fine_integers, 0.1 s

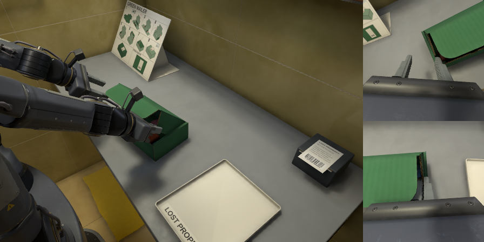R 469 -121 121, 76 -1 -65, 0 -100 2, 2. L 445 126 164, 73 -7 -68, -39 -86 -33, 50. Base. Camera 131 -570 623, 54 54 -65, 70 -71 -1
46931,-12088,12076,28376,140,13159,180,44532,12608,16448,-26430,7581,-11814,4980,0,0,0

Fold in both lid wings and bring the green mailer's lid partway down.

46945,-12066,12151,28335,127,13226,25,45116,13446,17779,-26742,8990,-10070,7980,1,-2,1
